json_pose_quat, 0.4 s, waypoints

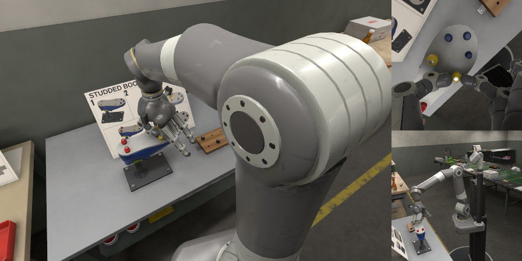R 479 148 201, 0 0 -100, -61 -79 0, 13, tips 0 -20 157, 30 108 170, 0 17 160, -30 114 166. Base. Head -14 46. Camera 18 137 693, 68 -17 -72, -24 -97 0
{"arm": {"position": [0.479, 0.148, 0.201], "rotation": [0.001, 0.947, -0.322, 0.001], "gripper": 0.013, "thumb": [0.000, -0.020, 0.157], "index": [0.030, 0.108, 0.170], "middle": [0.000, 0.017, 0.160], "ring": [-0.030, 0.114, 0.166]}, "base": [0.000, 0.000, 0.000], "head": [-0.245, 0.800]}

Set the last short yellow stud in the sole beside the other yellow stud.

{"arm": {"position": [0.479, 0.148, 0.204], "rotation": [0.001, 0.947, -0.320, 0.002], "gripper": 0.011, "thumb": [0.000, -0.020, 0.158], "middle": [0.000, 0.016, 0.160], "ring": [-0.030, 0.114, 0.165]}}
